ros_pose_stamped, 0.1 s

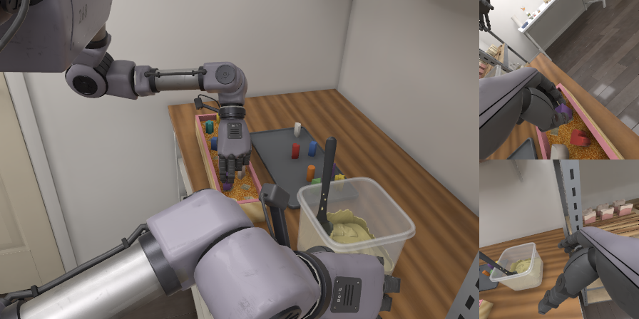R 393 -232 297, 4 73 -68, 99 -12 -7, 96, tips 15 -12 123, 26 105 124, 5 106 125, -16 106 122, -40 102 103. L 262 232 96, 0 2 -100, -4 100 2, 12, tips 15 -32 124, 22 -59 125, 5 -58 126, -12 -42 56, -28 -39 51. Base. Camera 255 -588 698, 4 83 -56, 100 -3 3
right_pose: {position: {x: 0.3929, y: -0.2323, z: 0.2967}, orientation: {x: -0.696, y: -0.596, z: -0.277, w: 0.289}}
right_gripper: {position: 0.0960}
right_thumb: {thumb_x: 0.0151, thumb_y: -0.0121, thumb_z: 0.1231}
right_index: {index_x: 0.0259, index_y: 0.1054, index_z: 0.1244}
right_middle: {middle_x: 0.0050, middle_y: 0.1063, middle_z: 0.1253}
right_ring: {ring_x: -0.0161, ring_y: 0.1062, ring_z: 0.1217}
right_little: {little_x: -0.0397, little_y: 0.1020, little_z: 0.1032}
left_pose: {position: {x: 0.2618, y: 0.2319, z: 0.0963}, orientation: {x: 0.020, y: -1.000, z: -0.008, w: 0.002}}
left_gripper: {position: 0.0116}
left_thumb: {thumb_x: 0.0149, thumb_y: -0.0322, thumb_z: 0.1244}
left_index: {index_x: 0.0215, index_y: -0.0595, index_z: 0.1255}
left_middle: {middle_x: 0.0050, middle_y: -0.0582, middle_z: 0.1256}
left_ring: {ring_x: -0.0117, ring_y: -0.0421, ring_z: 0.0559}
left_little: {little_x: -0.0276, little_y: -0.0393, little_z: 0.0510}
base: {forward: 0.0000, left: 0.0000, turn_left: 0.000}

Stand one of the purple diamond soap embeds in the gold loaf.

right_pose: {position: {x: 0.3927, y: -0.2324, z: 0.2970}, orientation: {x: -0.696, y: -0.596, z: -0.277, w: 0.289}}
right_thumb: {thumb_x: 0.0150, thumb_y: -0.0120, thumb_z: 0.1231}
left_pose: {position: {x: 0.2618, y: 0.2320, z: 0.0887}, orientation: {x: 0.020, y: -1.000, z: -0.008, w: 0.001}}
left_gripper: {position: 0.0000}
left_thumb: {thumb_x: 0.0163, thumb_y: -0.0440, thumb_z: 0.1212}
left_index: {index_x: 0.0215, index_y: -0.0541, index_z: 0.1238}
left_middle: {middle_x: 0.0050, middle_y: -0.0523, middle_z: 0.1236}
left_ring: {ring_x: -0.0116, ring_y: -0.0421, ring_z: 0.0558}
left_little: {little_x: -0.0272, little_y: -0.0389, little_z: 0.0518}
base: {forward: 0.0001, left: 0.0000, turn_left: 0.000}
